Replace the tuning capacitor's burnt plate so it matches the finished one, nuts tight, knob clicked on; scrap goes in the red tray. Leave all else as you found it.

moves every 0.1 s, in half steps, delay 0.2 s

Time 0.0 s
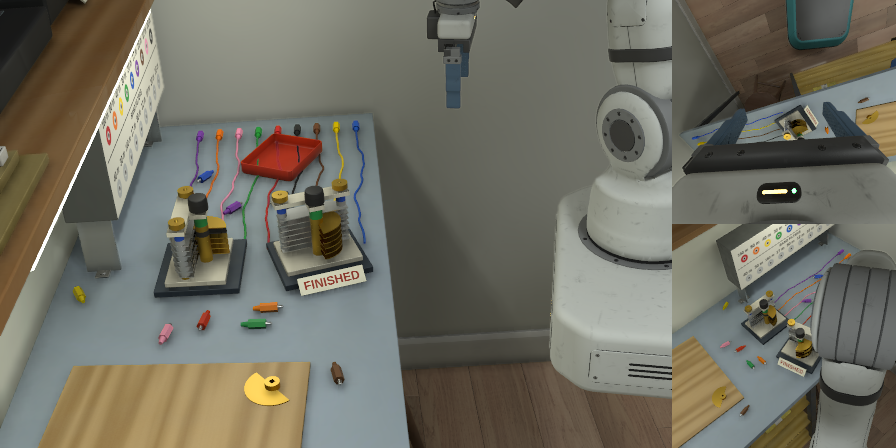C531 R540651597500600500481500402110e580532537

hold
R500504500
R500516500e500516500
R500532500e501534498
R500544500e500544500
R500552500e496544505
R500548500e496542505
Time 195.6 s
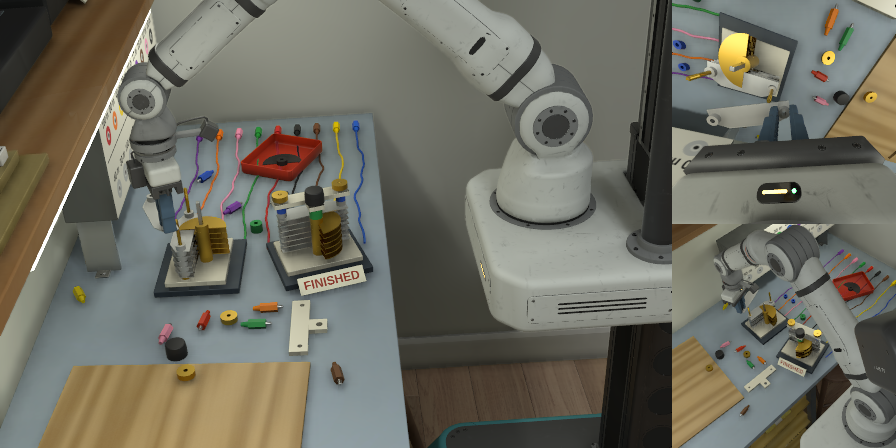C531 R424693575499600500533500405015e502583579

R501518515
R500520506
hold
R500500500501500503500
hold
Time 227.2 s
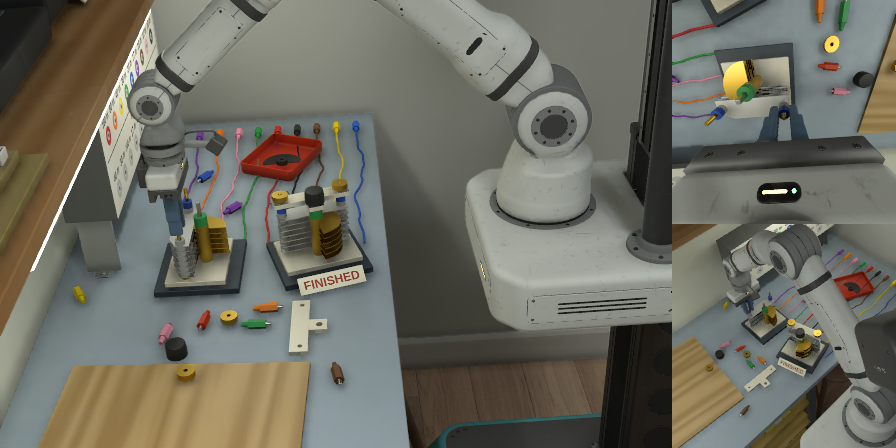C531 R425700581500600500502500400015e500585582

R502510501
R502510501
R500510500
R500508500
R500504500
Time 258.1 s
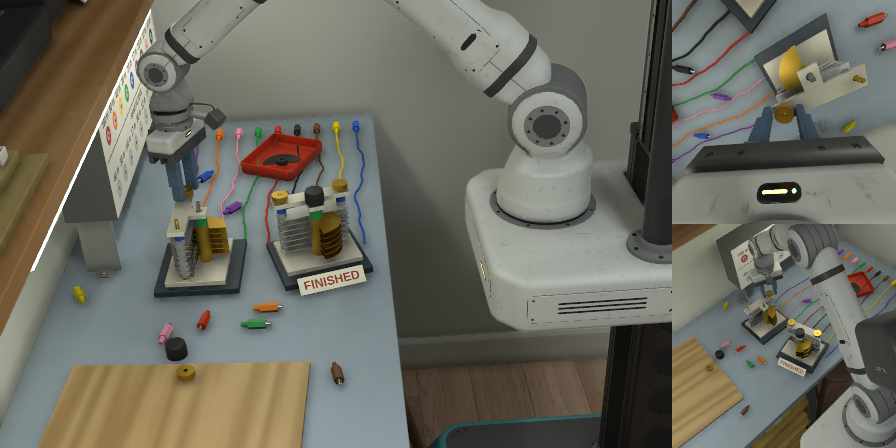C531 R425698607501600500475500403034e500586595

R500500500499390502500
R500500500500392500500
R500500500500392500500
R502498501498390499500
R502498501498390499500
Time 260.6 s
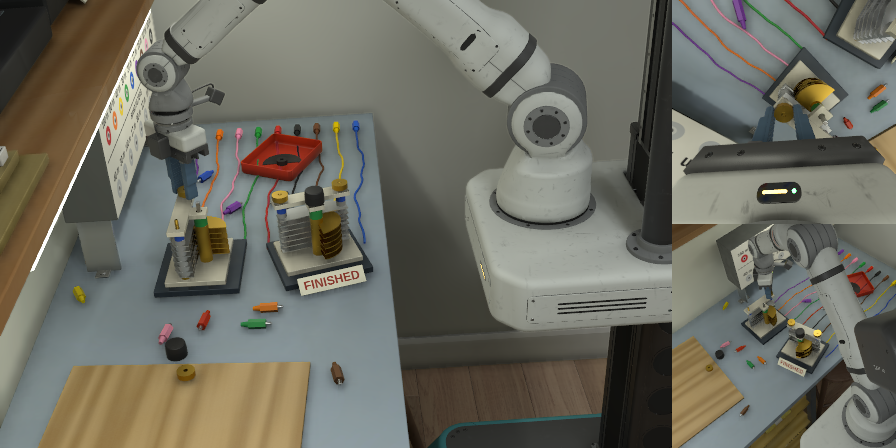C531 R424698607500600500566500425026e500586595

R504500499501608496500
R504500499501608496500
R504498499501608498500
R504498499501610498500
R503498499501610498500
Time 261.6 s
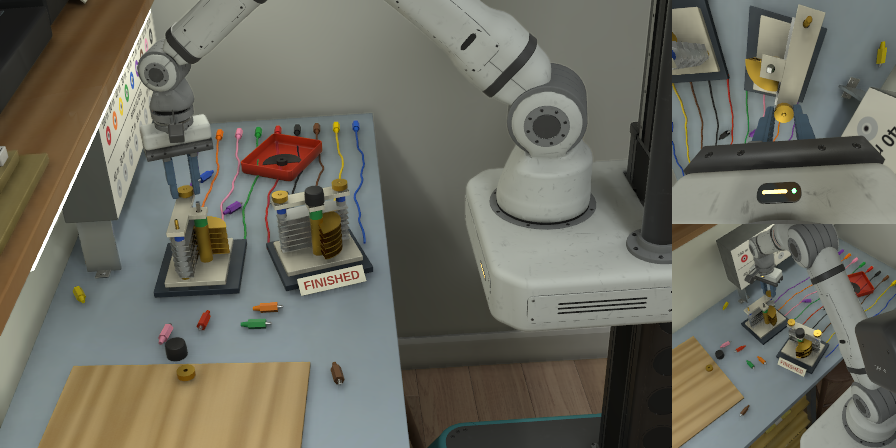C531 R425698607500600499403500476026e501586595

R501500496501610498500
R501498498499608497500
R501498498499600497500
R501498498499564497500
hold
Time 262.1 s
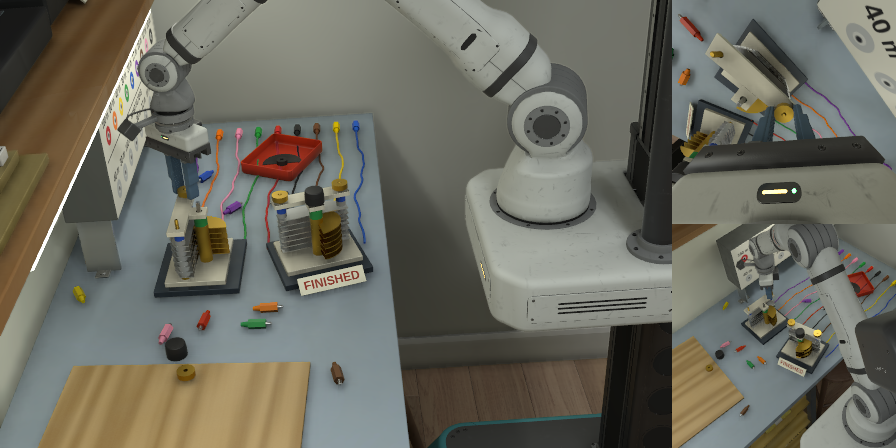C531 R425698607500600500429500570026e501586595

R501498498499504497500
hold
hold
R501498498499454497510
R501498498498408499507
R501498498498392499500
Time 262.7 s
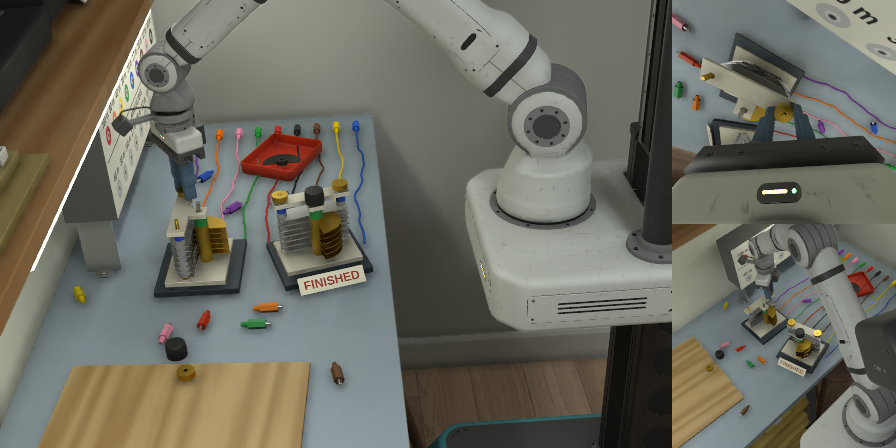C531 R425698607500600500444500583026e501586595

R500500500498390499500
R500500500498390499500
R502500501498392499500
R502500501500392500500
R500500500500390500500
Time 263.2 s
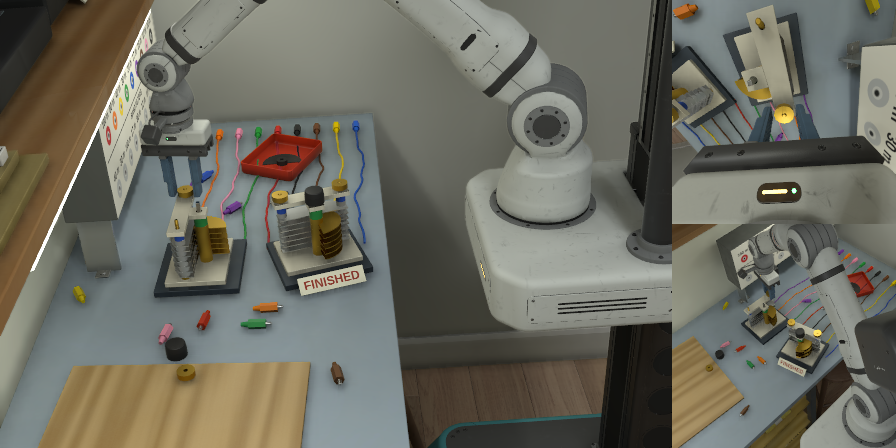C531 R425698607500600499400500502033e500586595

R500500500498390499500
R500500500498392499500
R502500501500392500500
R503500499500390500500
R501498498497392501500
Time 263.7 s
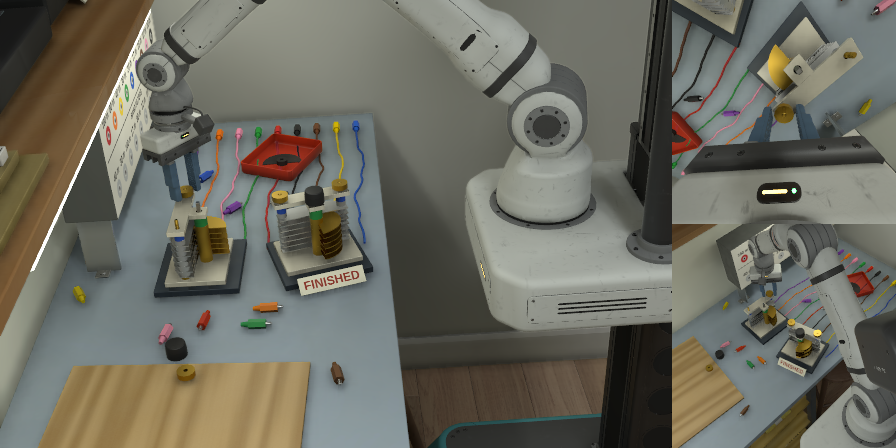C531 R425698607501600499446500416033e500586595

R500498500497392501500
R499500502500392500500
R500500500500390500500
R500500500500390500500
R502500501499392502500
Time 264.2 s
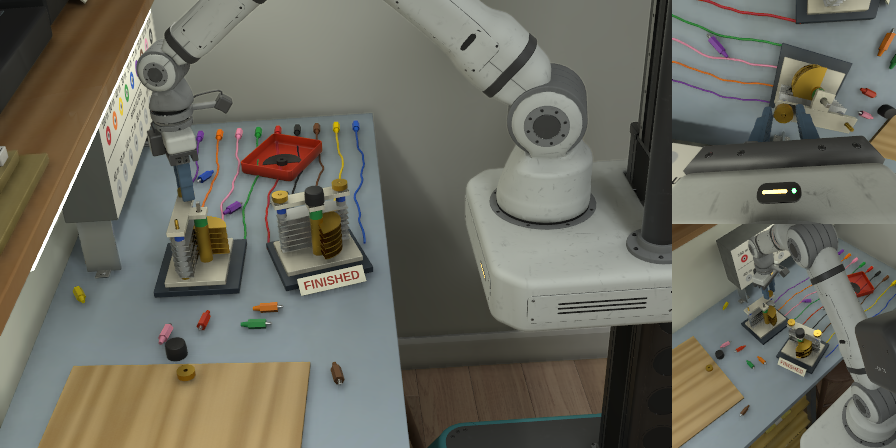C531 R425698607501600500544499410033e500586595

R500500500497392501500
R500498500498392499500
R500500500500392500500
R501500498499390502500
R500498500497390501500
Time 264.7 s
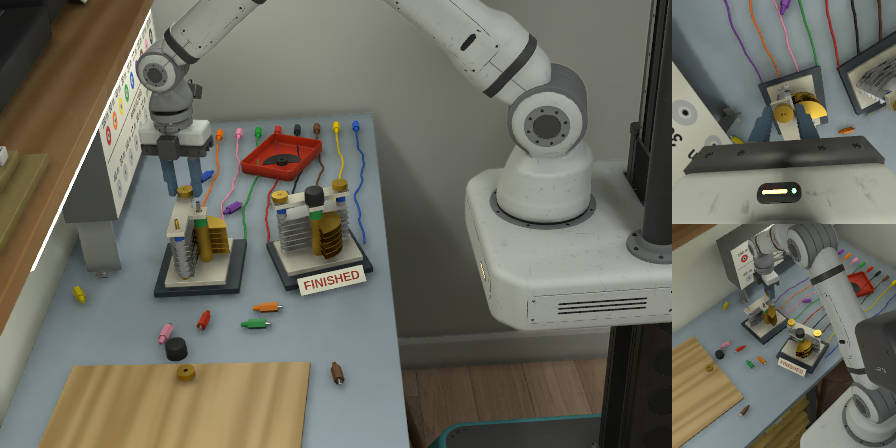C531 R425698607501600500600499492033e500586595

R500498500498392499500
R500500500500392500500
R500500500499406502467
R502500501499482502500
R502500501500564500500
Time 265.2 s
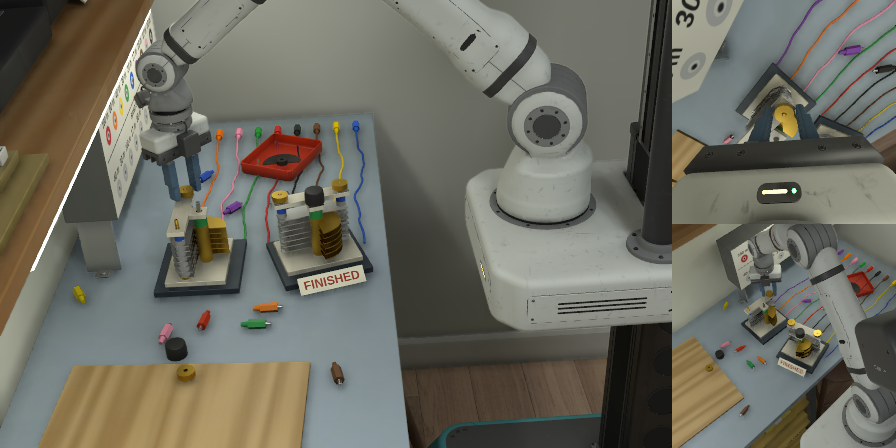C531 R425698607501600500559500581033e500586595

R500500500501602498500
R500498500503608499500
R499498502503608499500
R501498503501610498500
R501498503501610498500
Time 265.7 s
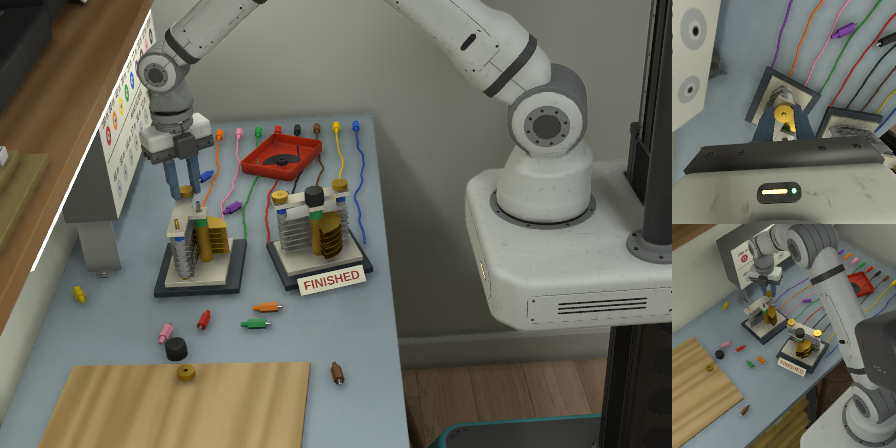C531 R425698607500600500588500547026e500586595

R501498503501608498500
R502498501501608498500
R504498501501610496500
R504498501501610496500
R504498501501608498500
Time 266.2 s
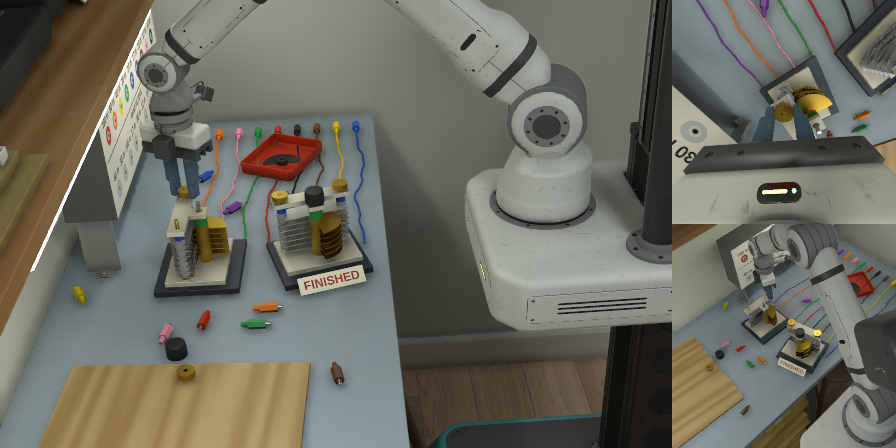C531 R424698607500600499586500449026e500586595

R504498501501608498500
R504498499501608498500
R504498499501610498500
R504498499501610498500
R504498499501608498500
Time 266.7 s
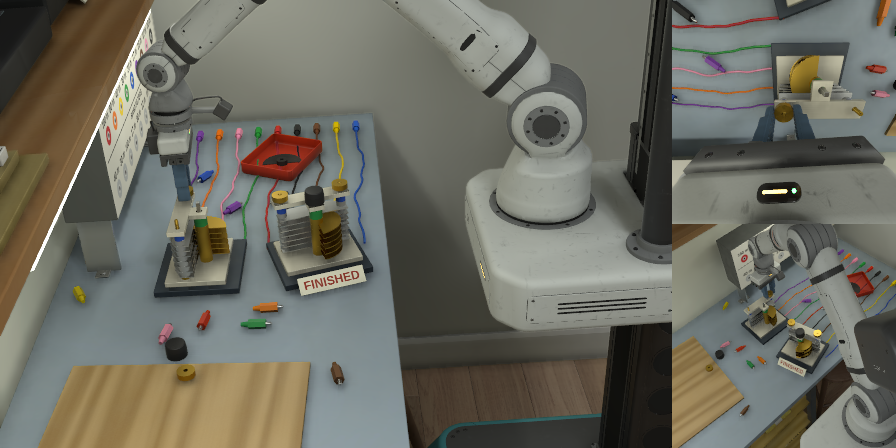C531 R424698607500600500501500400026e500586595

R505498498501608496500
R505498498501608496500
R503498497501608498500
R503498497501610498500
R503498497501610498500
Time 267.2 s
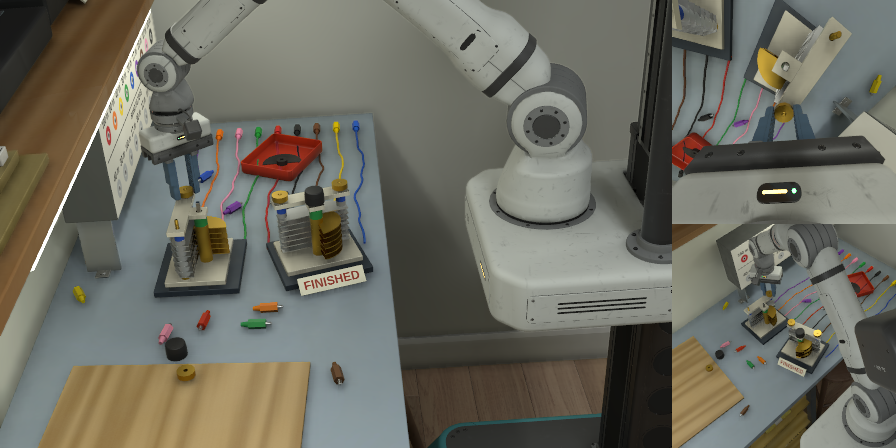C531 R424698608500600500415500448026e500586595

R503498497499608497500
R501498496499608497500
R501498496499608497500
R501498496499602497500
R501498498499564497500
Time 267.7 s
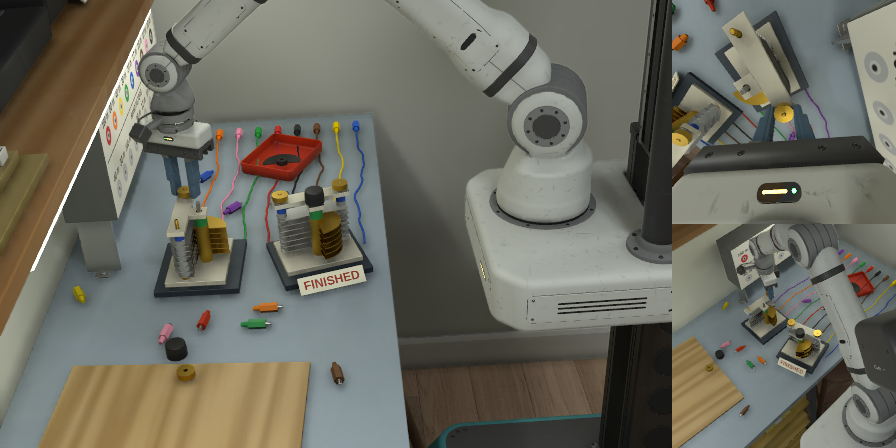C531 R425698608499600500411500546026e501586595

R501498498499522497500
hold
hold
R501498498498454499510
R501498498498410499507
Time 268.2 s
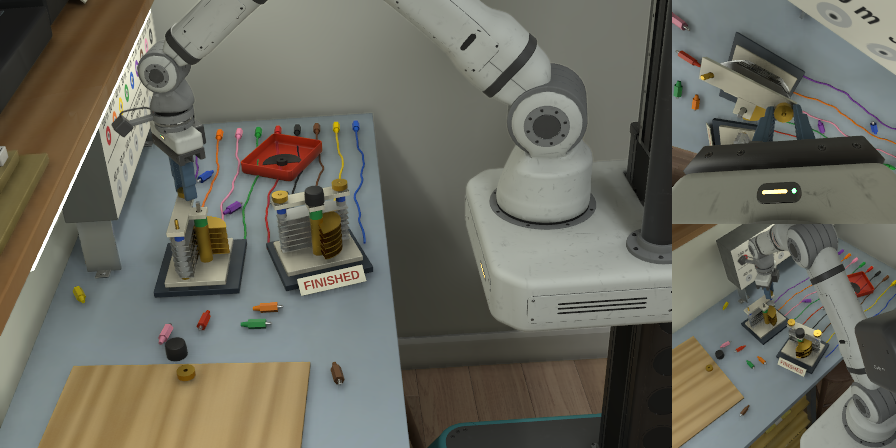C531 R425698607500600500443500582026e500586595

R501498498498392499500
R501498498498390499500
R500500500498392499500
R500500500498392499500
R500500500498392499500
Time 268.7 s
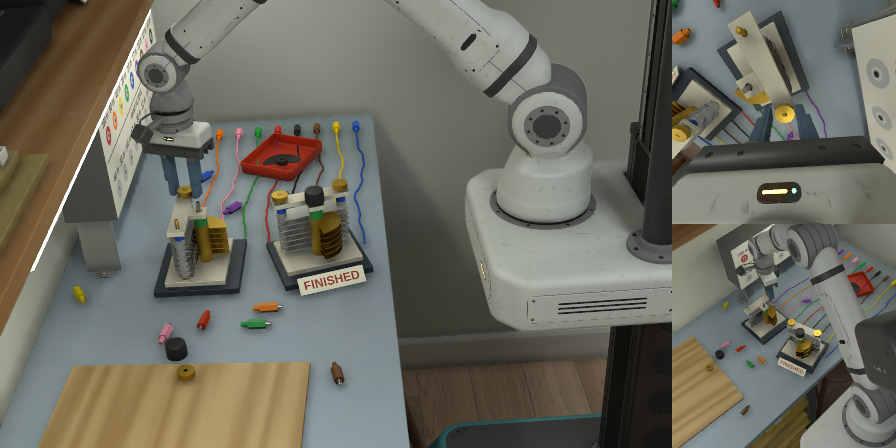C531 R425698607500600500403500522033e500586595

R502500501498392499500
R502500501498392499500
R500500500500392500500
R500500500499392502500
R501500498497390501500
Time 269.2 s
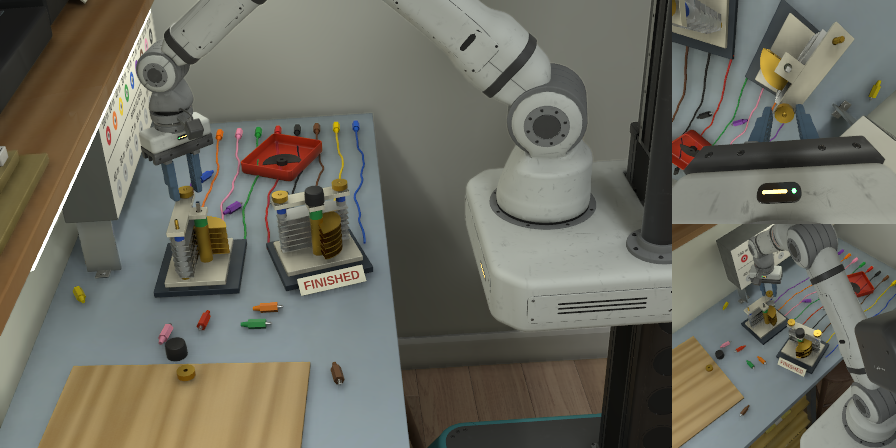C531 R425698607501600499430500429033e500586595

R502498501498390499500
R500500500500392500500
R500500500500392500500
R500500500500392500500
R500500500497392501500
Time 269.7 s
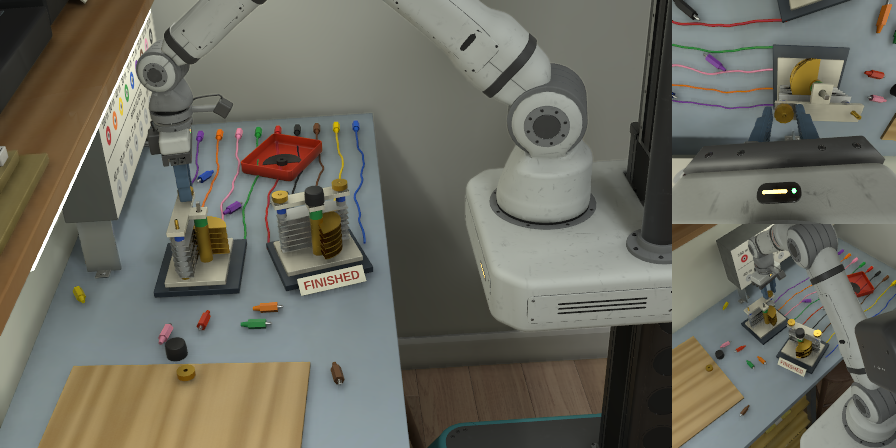C531 R425698607501600500525499403033e500586595

R500500500497392501500
R502498501500392500500
R502498501500406500467
R501500498500482500500
R500500500500564500500
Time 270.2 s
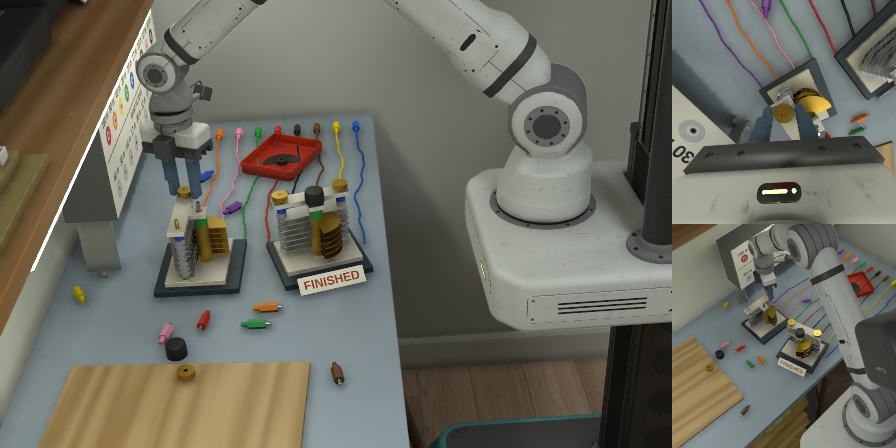C531 R425698607501600500595499470033e500586595

R500500500500602500500
R502500501500608500500
R502500501503608499500
R502500501503610499500
R503500499501610498500
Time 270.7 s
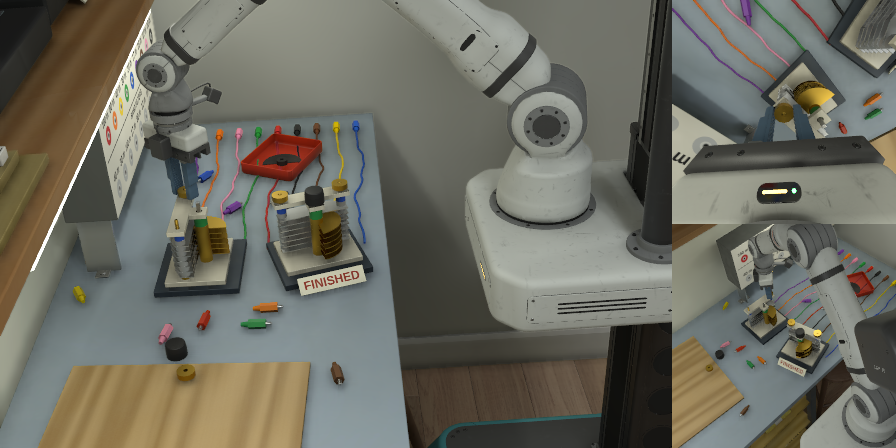C531 R424698607501600499573499432026e500586595

R503500499500608500500
R503500499503608499500
R503500499503608499500
R503500499503608499500
R503500499503608499500
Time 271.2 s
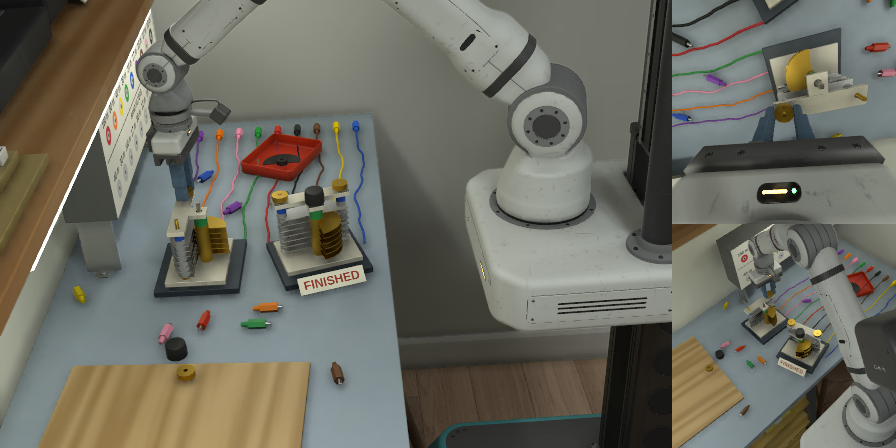C531 R424698607501600499479500402026e500586595

R503500499503608499500
R503500499501610498500
R503500499501610498500
R502500501503604499500
R502500501503578499500
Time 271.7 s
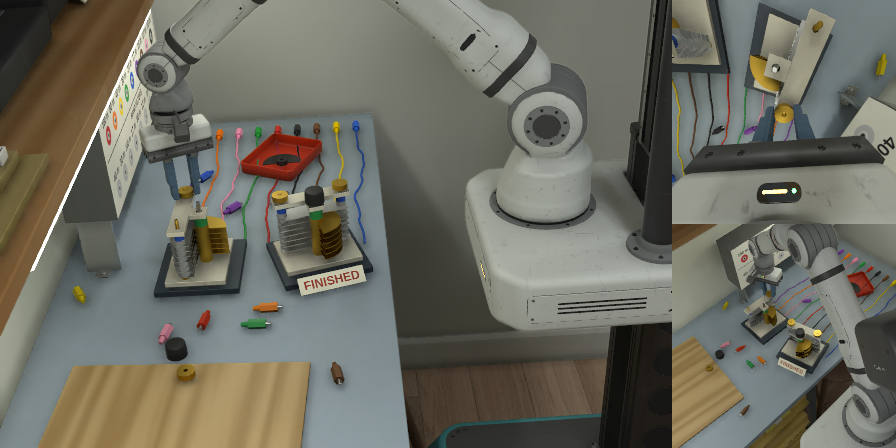C531 R425698607501600499406500467025e500586595

R500500500500462500500
hold
hold
R500500500498498499500
hold
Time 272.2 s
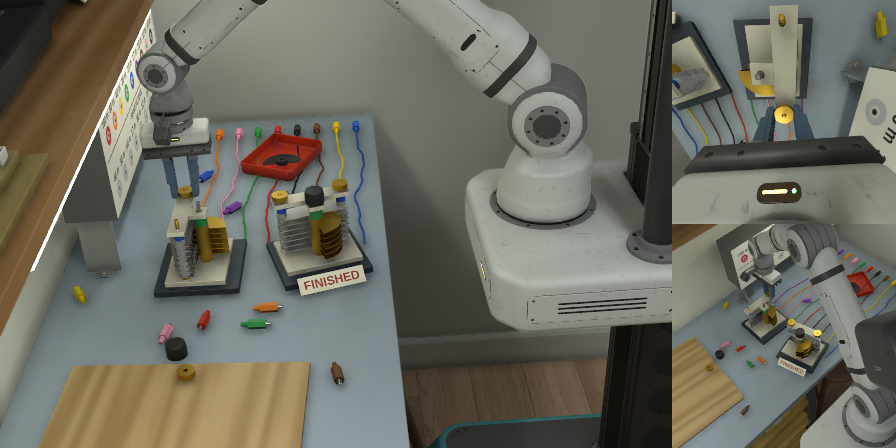C531 R425698607500600500401500489025e500586595

R500504500
R500512500
R500516500498518499500
R500518500498552499500
R500518500500576500500
R500518500500586500500
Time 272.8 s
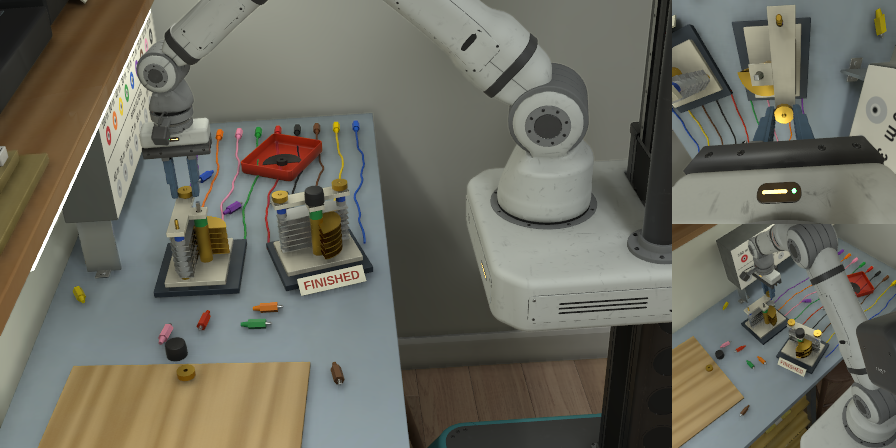C531 R425698607500600499400500498025e500587595

R500512500500568500500
R502504501501536498500
R502500501
hold
R502498501498506499500
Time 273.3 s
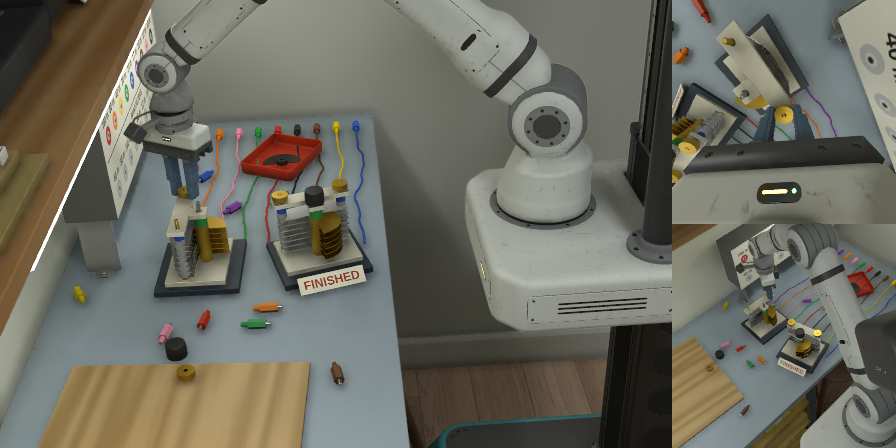C531 R424698607500600500412500547025e500586595

hold
hold
R502498501500506500513
hold
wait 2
R498490499
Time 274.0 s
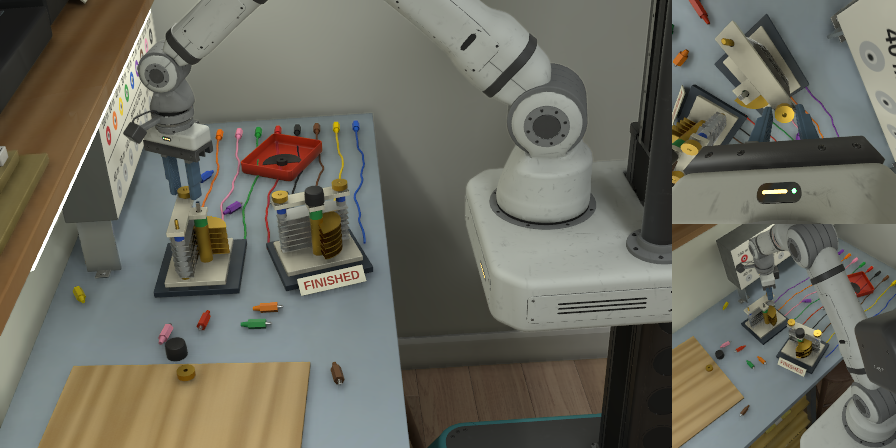C531 R425698607500600500413500549037e501586595

R500472500
R503460480500482500503
R506458447498454499500
R509470416498432499500
R509488403500420500500
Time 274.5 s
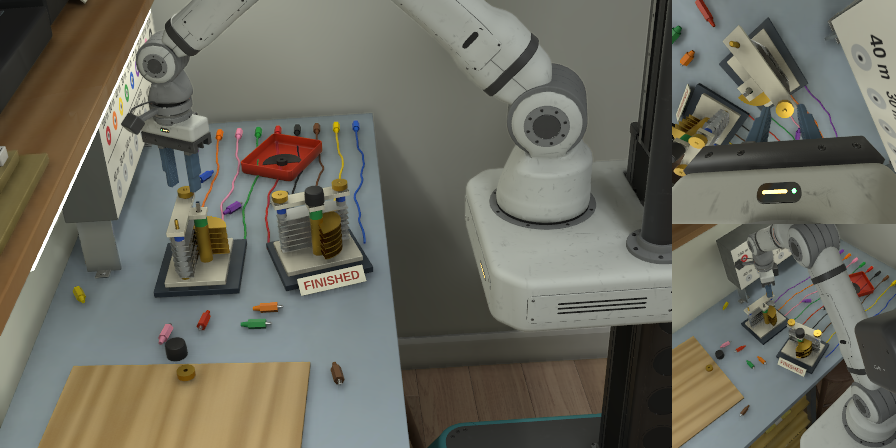C531 R425693606500600499411500545038e503584594

R511502400500414500500
R512506398500412500500
R512512398500412500500
R512520398498412499500
R512530398498414499500
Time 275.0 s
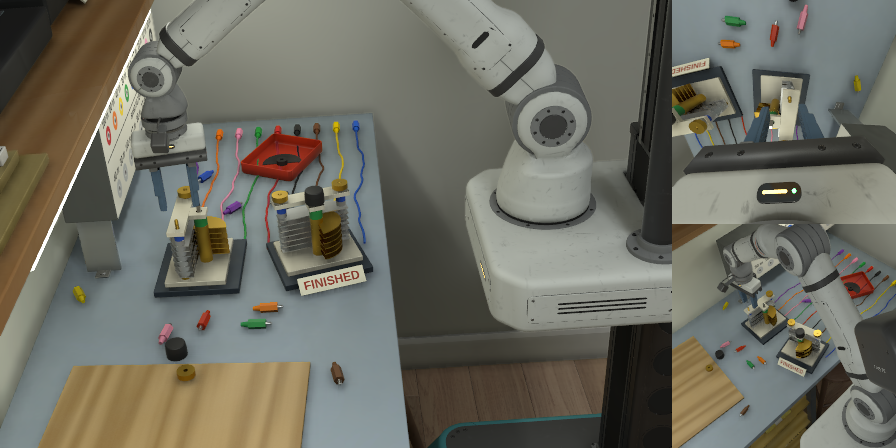C531 R428690580500600499404500472041e506580581

R512538398498414499500
R511542400498414499500
R510548402500416500500
R509552403499418502500
R509552403497418501500
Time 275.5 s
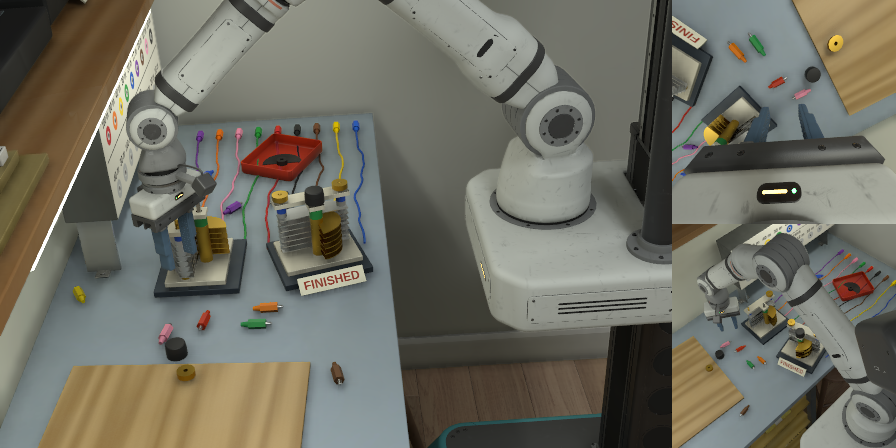C531 R431699552501600500455500411041e503583568

R508550407498422499500
R509550416500428500500
R506546436500444500500
R505538463498468499500
R502526484497486501500
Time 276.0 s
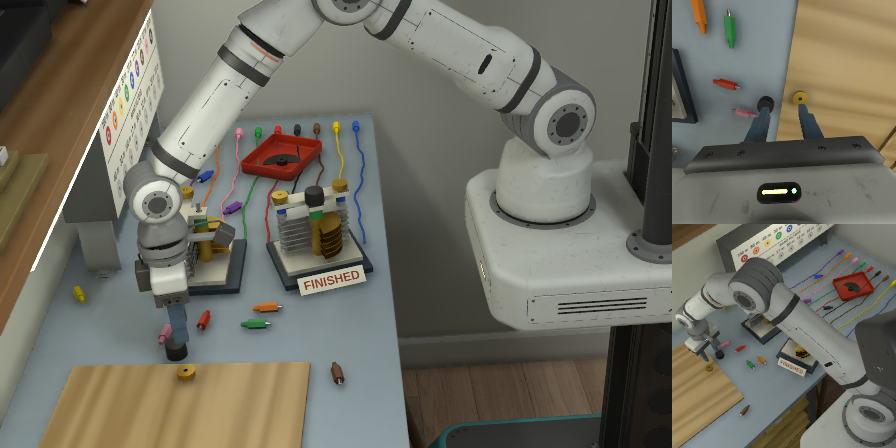C531 R434713526501600501528500404041e499593553

hold
R503502499500498500500
hold
hold
R499514502
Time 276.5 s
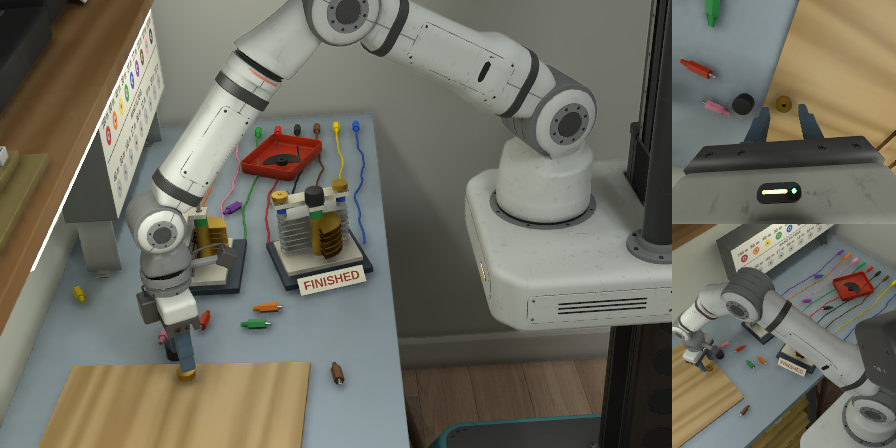C531 R435719521501600500543500410041e497597549

R497530501
R498536499
R500532500
R500518500499500502500
hold
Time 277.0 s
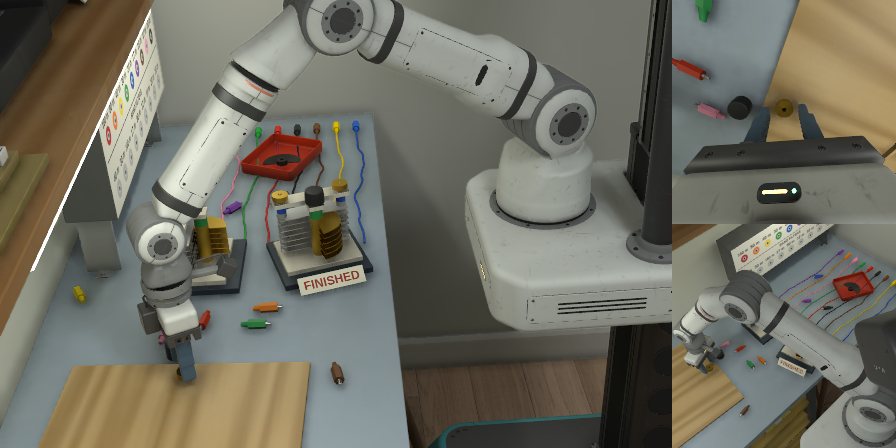C531 R434724521501600500544500410041e495600548

hold
hold
R502500501500500500496
hold
hold
R500498500500500500496
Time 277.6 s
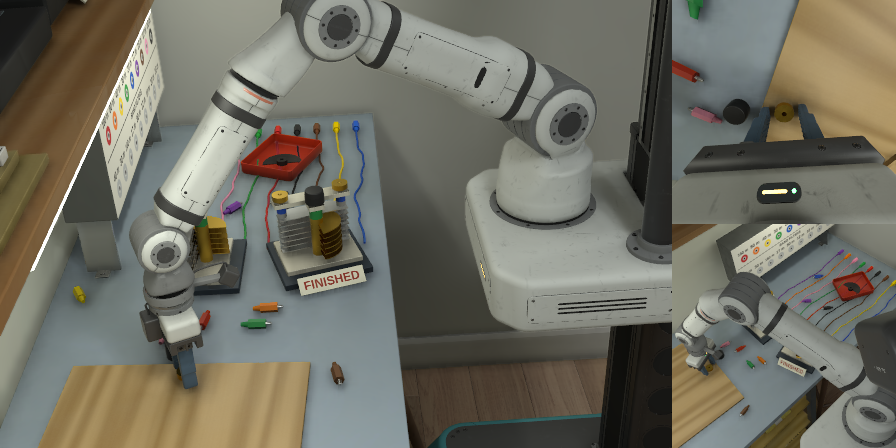C531 R434727521500600500544500410041e494602548

hold
R500500500500500500496
hold
R500500500500500500496
hold
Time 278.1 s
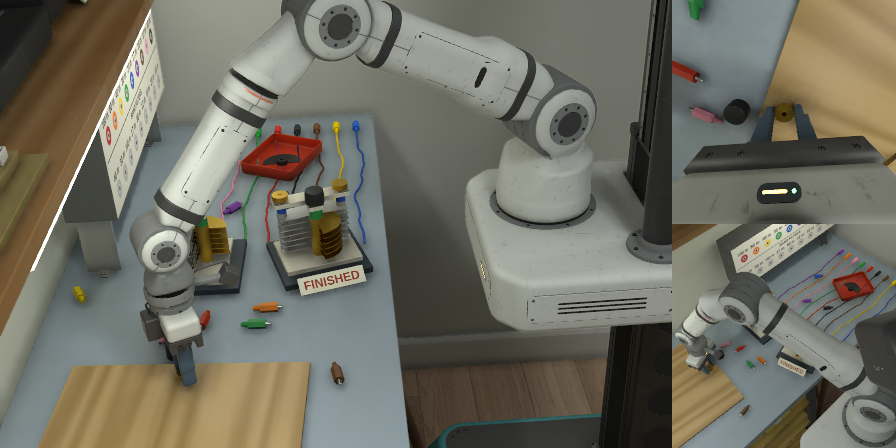C531 R434727521500600500544500410029e495602548

R500498500500500500496
hold
R500500500500500500496
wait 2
R502480501
R501460504500496500500
R499438521500476500500
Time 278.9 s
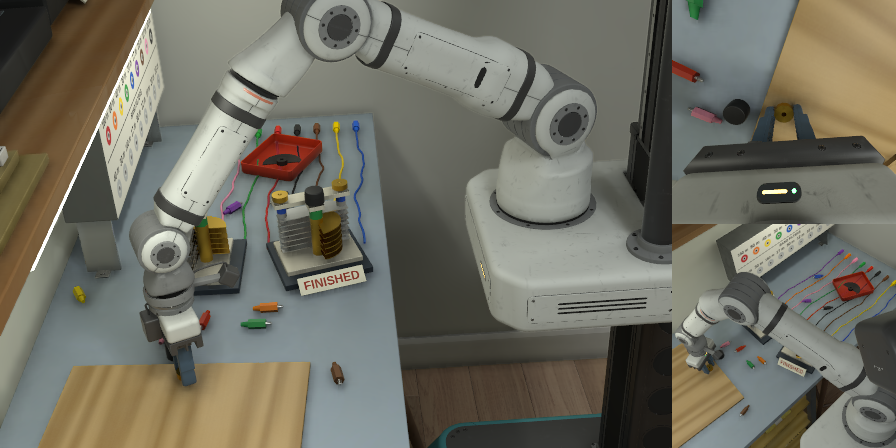C531 R434726521500600500544500410027e494602548

R494426540500452500500
R492432557500432500500
R491446565500420500500
R490456569500414500500
R489460571500414500500
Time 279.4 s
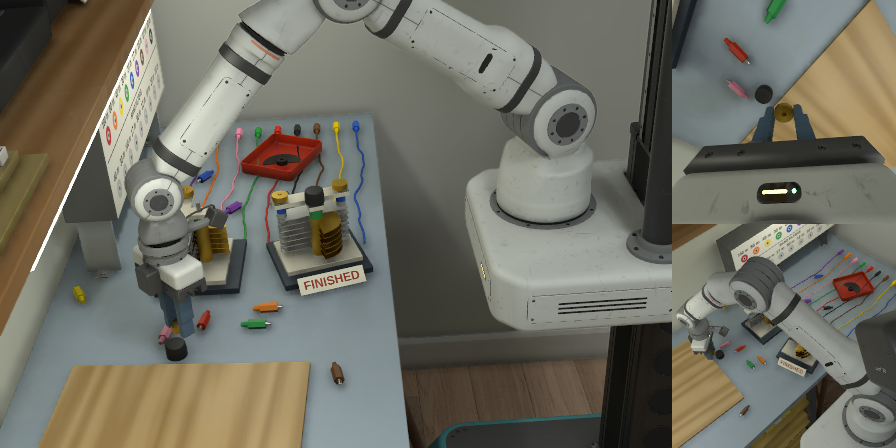C531 R433710531500600500576500434027e499592554

R491464571500414500500
R492464569500414500500
R490462569500414500500
R489462571500414500500
R489464571502414501500
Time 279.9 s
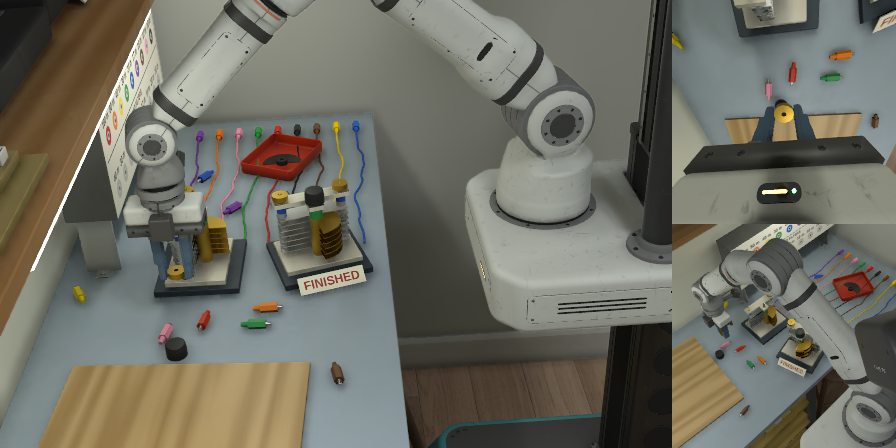C531 R430699550500600499600500510027e503585566

R492466569502414501500
R492470569500414500500
R490474569500414500500
R491482567500418500500
R492494559500428500500
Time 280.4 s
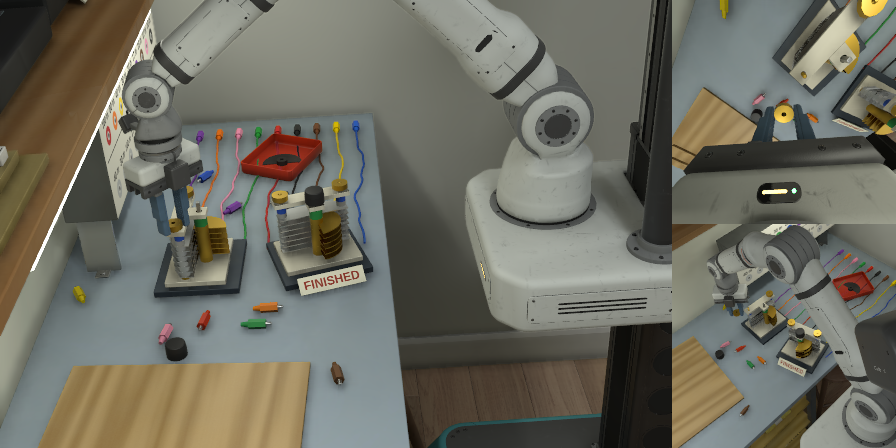C531 R427690569500600500562500579027e505581575

R494510540500450500500
R498520523500472500500
R499514508500486500500
hold
hold
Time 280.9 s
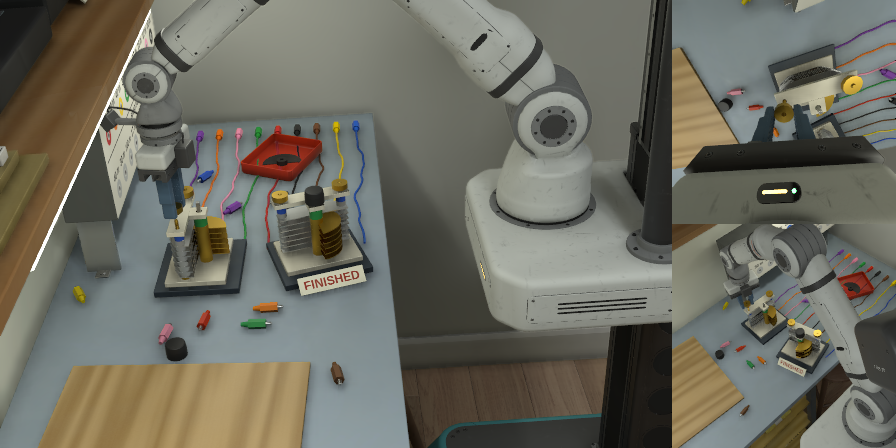C531 R426692581500600500518500598027e504581582

hold
R500502500
R500506500
R500510500
R500510500
R500508500
R502508501
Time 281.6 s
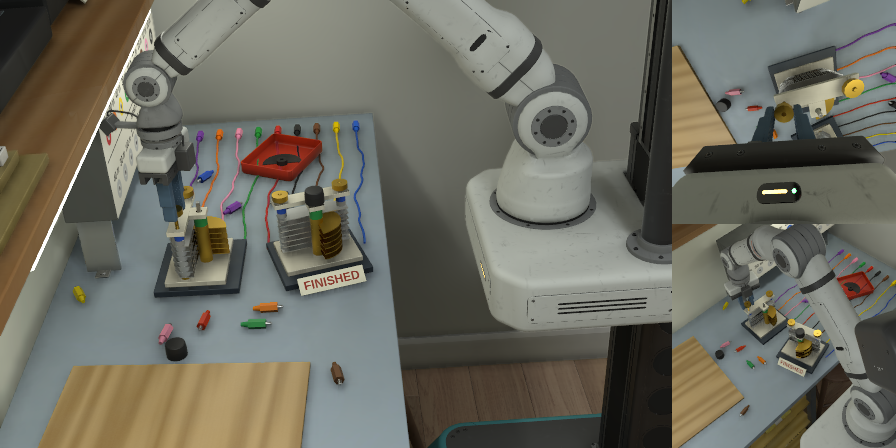C531 R425693581500600500517500599027e503582582

R502508501
R500508500
R500508500
R500508500
R500510500
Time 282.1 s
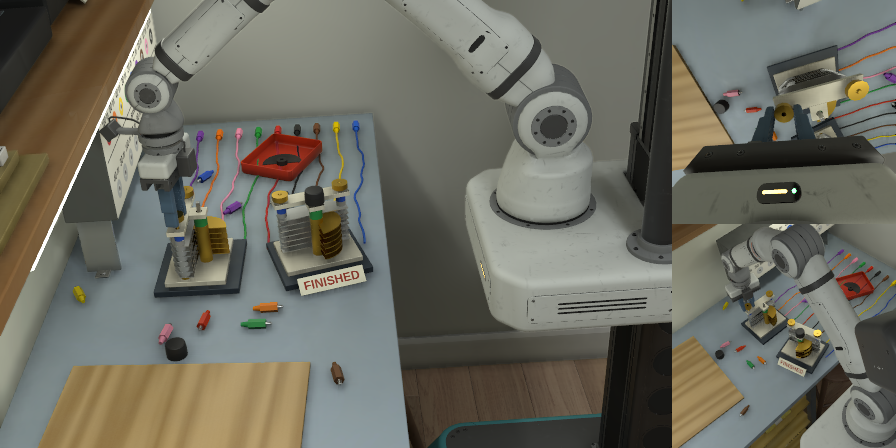C531 R425696581500600500517500599027e502583582

R500510500
R500506500
hold
hold
R500504500502544501500
